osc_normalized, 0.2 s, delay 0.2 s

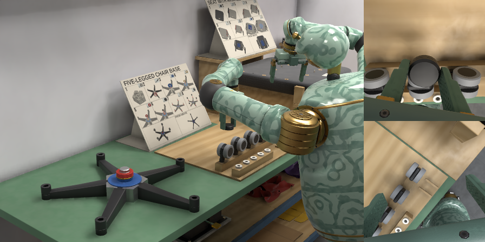R 477 -328 274, 18 -15 -97, -64 -77 0, 110. L 558 -57 135, 1 -1 -100, -23 -97 1, 40. Base. Camera -471 1409 758, 62 -72 -32, -76 -65 0

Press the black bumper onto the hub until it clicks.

[0.000, 0.000, 0.000, 0.000, 0.000, 0.000, -1.00, 0.000, 0.000, 0.000, 0.000, 0.000, 0.000, 0.99, -0.072, 0.164, 0.012]
